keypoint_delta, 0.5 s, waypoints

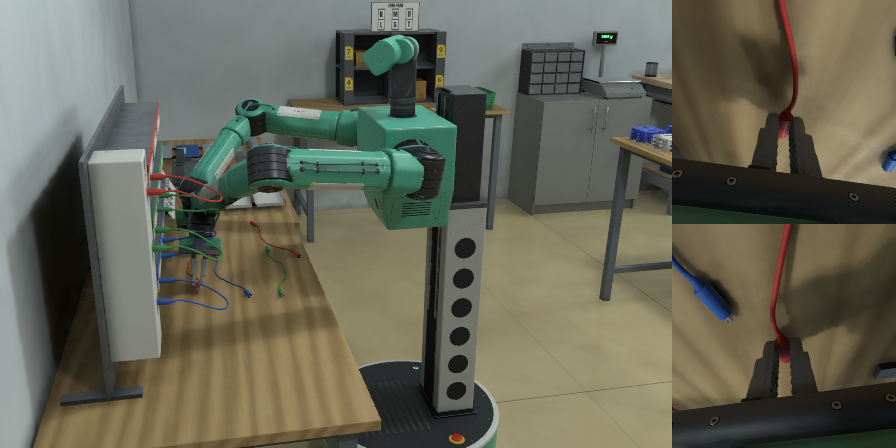R -436 793 2073, -10 91 40, -97 -1 -24, 12. L -373 790 1762, -5 91 -42, 98 12 15, 11. Base. Camera 822, 0 33 94, 100 0 0

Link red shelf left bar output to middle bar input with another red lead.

R649377480423501467454496456 L648378456426498511449497533 B500500500
